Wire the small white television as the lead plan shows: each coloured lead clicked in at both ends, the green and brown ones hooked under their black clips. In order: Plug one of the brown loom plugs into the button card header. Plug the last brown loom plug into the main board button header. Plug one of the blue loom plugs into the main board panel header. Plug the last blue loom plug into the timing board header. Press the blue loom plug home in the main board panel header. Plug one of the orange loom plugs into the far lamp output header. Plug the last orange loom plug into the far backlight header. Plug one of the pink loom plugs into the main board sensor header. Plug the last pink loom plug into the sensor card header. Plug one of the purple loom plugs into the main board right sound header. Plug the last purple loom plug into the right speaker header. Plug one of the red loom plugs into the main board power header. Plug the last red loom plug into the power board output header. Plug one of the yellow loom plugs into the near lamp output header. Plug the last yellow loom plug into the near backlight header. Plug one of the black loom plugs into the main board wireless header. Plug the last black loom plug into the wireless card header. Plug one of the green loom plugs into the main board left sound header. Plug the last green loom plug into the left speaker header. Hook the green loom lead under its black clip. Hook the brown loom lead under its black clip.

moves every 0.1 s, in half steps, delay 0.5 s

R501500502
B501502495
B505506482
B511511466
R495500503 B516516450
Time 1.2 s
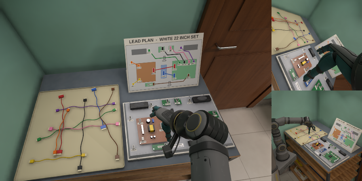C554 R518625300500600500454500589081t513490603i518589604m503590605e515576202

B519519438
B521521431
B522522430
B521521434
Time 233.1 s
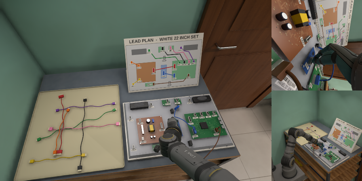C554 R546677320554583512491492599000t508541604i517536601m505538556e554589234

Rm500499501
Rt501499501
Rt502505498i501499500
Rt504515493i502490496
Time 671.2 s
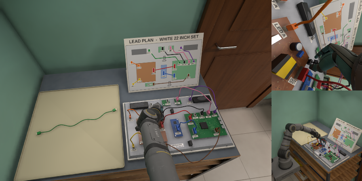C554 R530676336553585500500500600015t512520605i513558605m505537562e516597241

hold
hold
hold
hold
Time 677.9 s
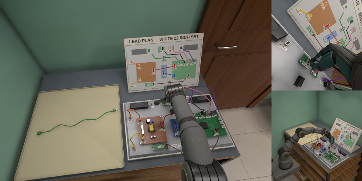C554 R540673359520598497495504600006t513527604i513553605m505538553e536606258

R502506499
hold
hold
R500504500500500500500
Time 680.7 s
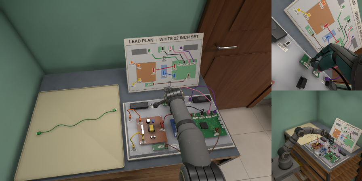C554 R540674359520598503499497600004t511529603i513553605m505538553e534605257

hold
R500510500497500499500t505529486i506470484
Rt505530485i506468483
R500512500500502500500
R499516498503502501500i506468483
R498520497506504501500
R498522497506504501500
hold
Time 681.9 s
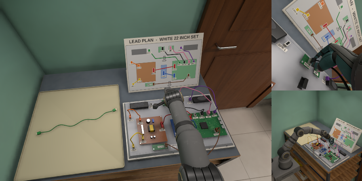C554 R540675359520598506501493600003t510529603i513553605m505538553e533604256

hold
hold
R497516499497500495500
R497514499496500493500
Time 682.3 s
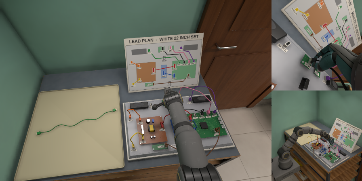C554 R540675359519598508502492600003t509529603i513553605m505538553e532604256

R497516499498500492500
R497520499500502496500
R498522497502502499500
R498522497503502501500
R499522498
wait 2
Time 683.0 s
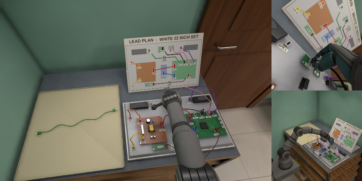C554 R540675359522597507502492600003t509529603i513553605m505538553e531604256

hold
hold
hold
hold
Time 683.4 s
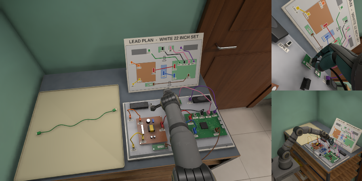C554 R540677358523597509503490599003t508530603i513553605m505538553e529604255

R500506500500500500500
R500500500
hold
R500500500
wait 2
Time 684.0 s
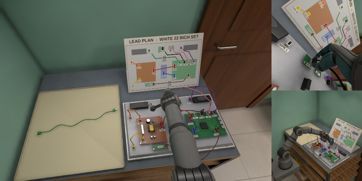C554 R540677358523597510503489599003t507530603i513553605m505538553e529604255

Rt508527487i505471485
Rt506514495i502484493m500500503
Rt505497500i500500499m500498506
Rt505491501i500506500m500499505
Rt505490501i499506500m500500504
Rt503491501m500500504
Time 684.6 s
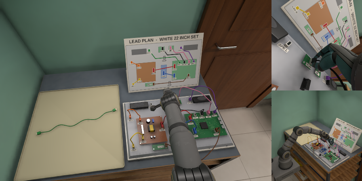C554 R540676359523597510503489599003t508529603i514553605m505538553e529604255

R503500501t501496501m500500507
Rt500500501i500500501
Rt499501500i500499500m500501505
hold
hold
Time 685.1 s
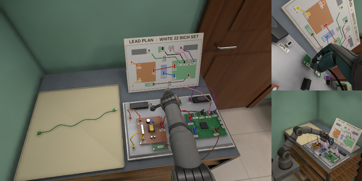C554 R539677358523597509503490599012t512523604i513558605m505537558e529604255

R494490499
R485478498m499500501
R470460493
R460448489m500500499
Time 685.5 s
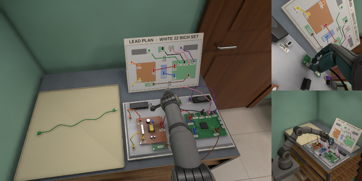C554 R540676358523597510503489599016t513520605i513559605m505536564e529604255

R453436484497494495500m500500498
R454428479491488489500
R457422475485480483500m500500498
R460424473482478478500
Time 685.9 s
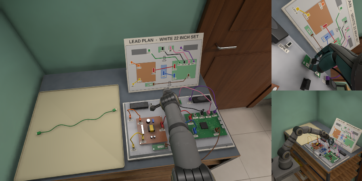C554 R538674358523597510503489599015t513520604i513559605m505537565e528603254

R473444479487482482500
R485468488
hold
R500496500497498499500
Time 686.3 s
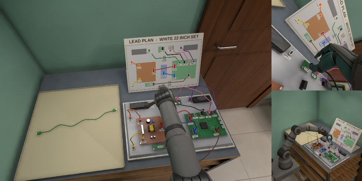C554 R532666356525596509500491600015t513520604i513559605m505537564e527600251

hold
hold
hold
hold
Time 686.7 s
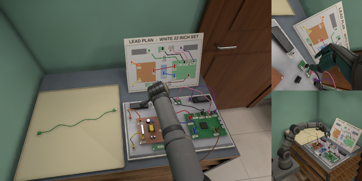C554 R527656352534594504489499599015t513520604i513559605m505537563e527598248

hold
hold
R528478485501510509500
R554454469499518517500
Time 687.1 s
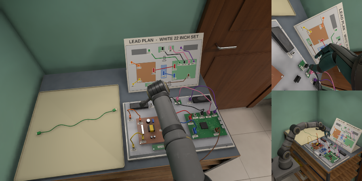C554 R526655352534594504488500599015t513520604i513559605m505537563e527598248

R579436456500524523500
R587438451499524524500
R594456454499524524500
R598478456500522523500
R596498462501522521500
R590510466502518518500
R567530475500514512500
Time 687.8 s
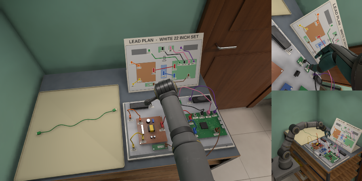C554 R533650348527596501496500600015t513520604i513559605m505537563e530594244

R544544487
R524546504499502503500
R517534520
R516514537499504503500
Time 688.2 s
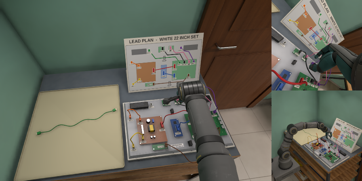C554 R548645341514599499509499600015t513520604i513559605m505537563e537590237

R517498551500510504500
R517492558502522511500
R519492561504530514500
R522498562504526514500
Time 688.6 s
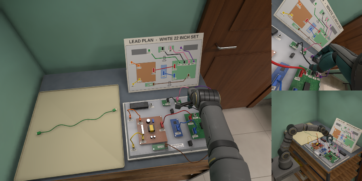C554 R557651338509600499515500599015t513520604i513559605m505537563e539590237

R523504561502518508500
R527508559502508503500
R527512559
R525514553
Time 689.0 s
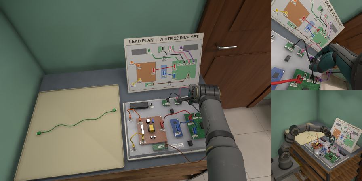C554 R559651346505600498522500598015t513520604i513559605m505537563e540595245

R525518548
R520512540
R514500531
R506478513
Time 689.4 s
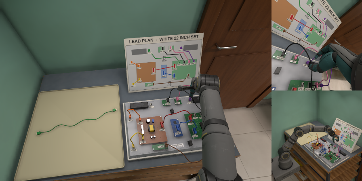C554 R563652355500600499532501595015t513520604i513559605m505537563e541600253

R496456498502498499500
R480440479499488491500
R463432466498474485500
R448434457495464477500
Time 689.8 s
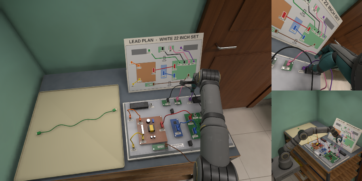C554 R567654363500600499532501595015t513520604i513559605m505537563e545610261

R435438455496460474500
R413454457497462472500
R390470462497464469500
R371484466498464466500
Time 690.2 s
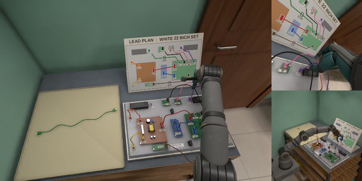C554 R566648363502600500529500596015t513520604i513559605m505537563e544609260

R372492468499466468500
R408496477500476477500
R449498486
R483498496
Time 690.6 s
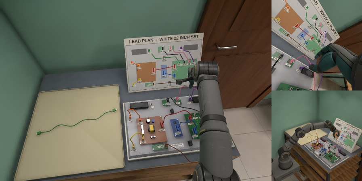C554 R557639357515599499510499600015t513520604i513559605m505537563e540601254

hold
hold
hold
hold
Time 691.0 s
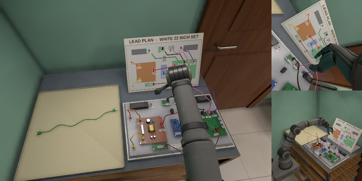C554 R537637352532595503490500600015t513520604i513559605m505537563e532596247

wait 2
R460504489504494491500t500501500
R421510478506490482500t501505499i501496499m500500499
R386514467508486474500t500502500i500499500m500499500
R376514463508484471500t500502500i500499500
R374514463508484471500t500504499i500496499m500500499
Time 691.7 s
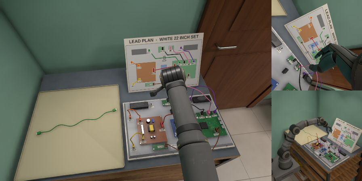C554 R535637351534594504489500599015t513520604i513559605m505537563e531596246

R375516464508484471500t500499500i500501500m500501500
R375520464508484471500t500503500i500497500m500500499
R380526466508484471500t500498501i500502501m500500501
R387542469508486474500t500502500i500499500
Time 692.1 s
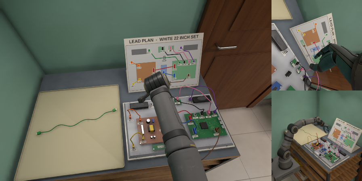C554 R523638348543590508483499599012t513522604i513557605m505537562e527594243

R397558470505486478500t500498500i500501500
R403574473506488480500
R409584474505488481500
R412590475506488480500
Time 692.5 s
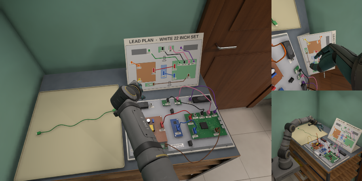C554 R502641343556581517474498597010t513524604i513555605m505537562e518594239

R412592475506488482500
R412592475506488482500
R417588476506490482500
R443564483
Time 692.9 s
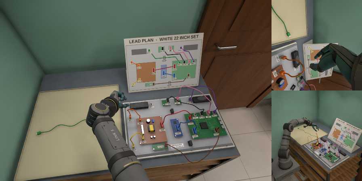C554 R485650338565572524467498594011t513523604i513556605m505537563e509599238

R470534490503496493500
hold
R500500500
hold
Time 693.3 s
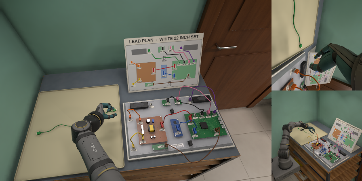C554 R470665335570564531460499592012t513522604i513556605m505537563e498607239

hold
R503494501
R503482501e500484500
R503464501e500466500
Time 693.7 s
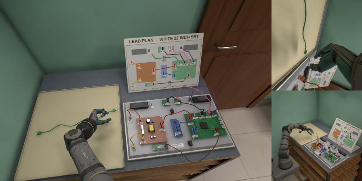C554 R464671333572560533458500591012t513522604i513556605m505537563e492614239

R503446501e500450500
R503434501e502442499
R503436501e502442499
R501440502e500444500
R500448500e498446501
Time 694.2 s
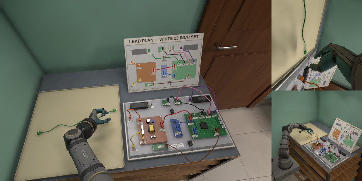C554 R464670333572560534458500591012t513522604i513556605m505537563e492613239

R500460500e497454502
hold
R503492501
hold
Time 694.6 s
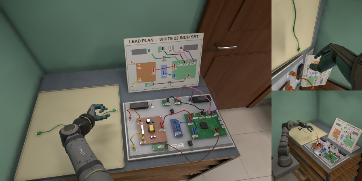C554 R465660333572560534458500591012t513522604i513556605m505537563e493604239

hold
hold
B502499500
B512497499
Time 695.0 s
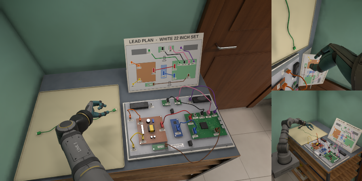C554 R464654333572560534458500591012t513522604i513556605m505537563e492596239

B526493498
B538490498
B539490498
B529493498
B513497499
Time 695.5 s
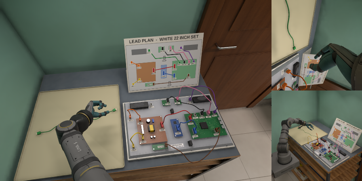C554 R465654333572560534458500591012t513522604i513556605m505537563e492596239

hold
hold
hold
hold
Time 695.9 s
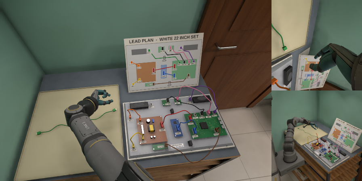C554 R468654351573561533459500591012t513522604i513556605m505537563e495596256

hold
hold
hold
hold
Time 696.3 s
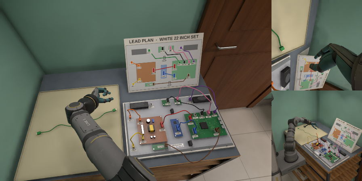C554 R468654350573560533459500591012t513522604i513556605m505537563e495596256

hold
R500546500
R499590498
R497626499500498500500
R497628499
R499612498
R501590497
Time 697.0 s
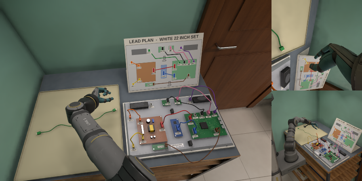C554 R468654350573560533459500591012t513522604i513556605m505537563e495596256

R502556499
hold
hold
hold
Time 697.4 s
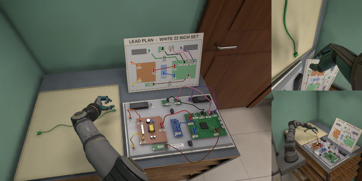C554 R467673350572560533458500591012t513522604i513556605m505537563e491604258

hold
hold
hold
hold
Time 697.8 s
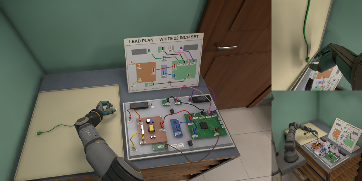C554 R467682350572560534458500591012t513522604i513556605m505537563e488611259

R502510499500494500500
R501520497503490501500
R501524497
R501520497
R502514499
R502512499
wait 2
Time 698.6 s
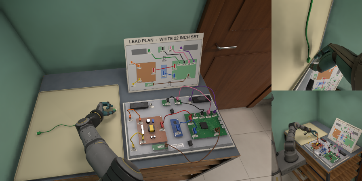C554 R467684350571560536456499590012t513522604i513556605m505537563e488611259

hold
hold
Rt500504500i500497500
hold
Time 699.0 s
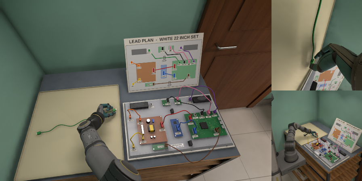C554 R467687350571560538454498589012t513522604i513556605m505537563e487613258

Rt500504500
Rt500503500i500497500
Rt500503500i500497500
Rt500503500i500497500
Rt500503500i500497500
Rt500499500i500499500
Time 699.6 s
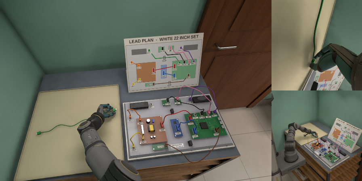C554 R467687350571560538454498589008t513524604i513555605m505537563e487613258

Rt500503499i500497499m500500499
Rt500507498i501493498m500500497
Rt501510497i502491497
Rm500500497
Rt501510497i501491497m500500497
hold
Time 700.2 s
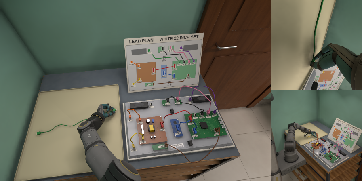C554 R467687350571560538454498589004t513527604i513551605m505537563e487613258

Rm500500497
hold
hold
R501490502m500500498
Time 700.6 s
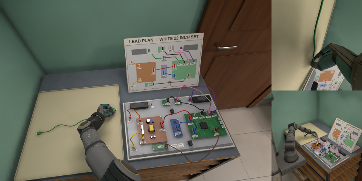C554 R467687350571560538454498589002t513529604i514550605m505537559e487613258

R501480502
R503464501
R502456499m500500498
R502464499
hold
